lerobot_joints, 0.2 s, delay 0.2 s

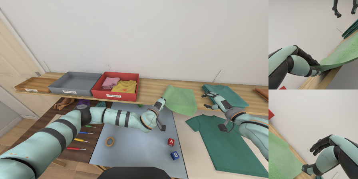R joints -19 53 19 128 53 -31 23, 417 -395 421, 70 11 -71, 70 11 71, 36, tips 13 15 104, 18 64 105, 4 64 105. L joints 65 14 -83 97 -4 -72 114, 449 -181 364, 61 -43 -67, -55 38 -74, 0, tips 13 -31 106, 19 -44 106, 7 -42 107. Torso joints 411. Base. Head 0 40. Camera 81 -3 792, 76 0 -65, 0 -100 0
{"right_j1.pos": -18.8, "right_j2.pos": 53.4, "right_j3.pos": 18.9, "right_j4.pos": 128.0, "right_j5.pos": 52.6, "right_j6.pos": -30.7, "right_j7.pos": 23.1, "right_grip.pos": 45, "right_thumb_x.pos": 12.7, "right_thumb_y.pos": 14.9, "right_thumb_z.pos": 104.3, "right_index_x.pos": 17.7, "right_index_y.pos": 63.6, "right_index_z.pos": 105.4, "right_middle_x.pos": 3.7, "right_middle_y.pos": 63.5, "right_middle_z.pos": 105.2, "left_j1.pos": 65.4, "left_j2.pos": 13.8, "left_j3.pos": -82.5, "left_j4.pos": 97.4, "left_j5.pos": -3.6, "left_j6.pos": -72.2, "left_j7.pos": 114.0, "left_grip.pos": 0, "left_thumb_x.pos": 12.8, "left_thumb_y.pos": -31.1, "left_thumb_z.pos": 106.1, "left_index_x.pos": 19.2, "left_index_y.pos": -43.6, "left_index_z.pos": 106.0, "left_middle_x.pos": 7.2, "left_middle_y.pos": -42.3, "left_middle_z.pos": 107.2, "t1.pos": 410.7, "forward.pos": 0.0, "left.pos": 0.0, "turn_left.pos": 0.0, "pan.pos": 0.0, "tilt.pos": 40.1}

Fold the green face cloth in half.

{"right_j1.pos": -18.8, "right_j2.pos": 53.3, "right_j3.pos": 18.8, "right_j4.pos": 127.9, "right_j5.pos": 52.5, "right_j6.pos": -30.6, "right_j7.pos": 23.0, "right_grip.pos": 45, "right_thumb_x.pos": 12.7, "right_thumb_y.pos": 14.7, "right_thumb_z.pos": 104.3, "right_index_x.pos": 17.7, "right_index_y.pos": 63.6, "right_index_z.pos": 105.4, "right_middle_x.pos": 3.7, "right_middle_y.pos": 63.6, "right_middle_z.pos": 105.2, "left_j1.pos": 62.7, "left_j2.pos": 20.1, "left_j3.pos": -81.5, "left_j4.pos": 104.5, "left_j5.pos": -1.8, "left_j6.pos": -76.5, "left_j7.pos": 113.5, "left_grip.pos": 0, "left_thumb_x.pos": 15.4, "left_thumb_y.pos": -58.5, "left_thumb_z.pos": 95.1, "left_index_x.pos": 15.9, "left_index_y.pos": -27.7, "left_index_z.pos": 99.0, "left_middle_x.pos": 3.9, "left_middle_y.pos": -31.0, "left_middle_z.pos": 101.0, "t1.pos": 411.6, "forward.pos": 0.2, "left.pos": 0.1, "turn_left.pos": 0.0, "pan.pos": 0.1, "tilt.pos": 40.0}
